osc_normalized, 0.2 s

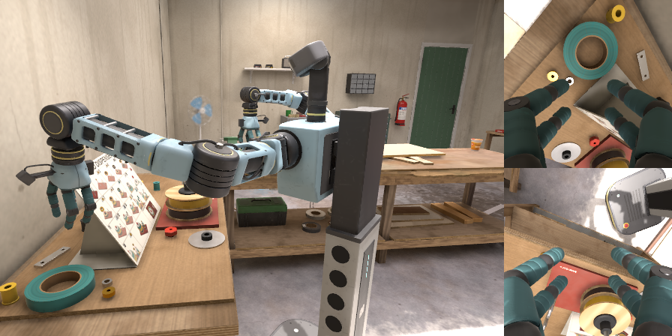R 400 -93 1071, 0 0 -100, -93 37 0, 50, tips 19 -33 131, 19 33 131, -19 32 131, -19 -33 131. L 314 666 1038, 20 0 -98, 98 2 20, 41, tips 19 28 131, 19 -28 131, -19 -28 131, -19 28 131. Base. Camera -389 917 1322, 59 -77 -26, -79 -61 2

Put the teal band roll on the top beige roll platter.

[0.000, 0.000, 0.000, 0.000, 0.000, 0.000, 0.11, 0.000, 0.000, 0.000, 0.000, 0.000, 0.000, 0.000, 0.000, 0.000, 0.000, 0.000, 0.000, -0.001, 0.017, -0.319, -0.003, 0.007, 0.324, 0.27, 0.000, 0.000, 0.000, 0.000, 0.000, 0.000, 0.000, 0.000, 0.000, 0.000, 0.000, 0.000, 0.000, 0.000, 0.000]
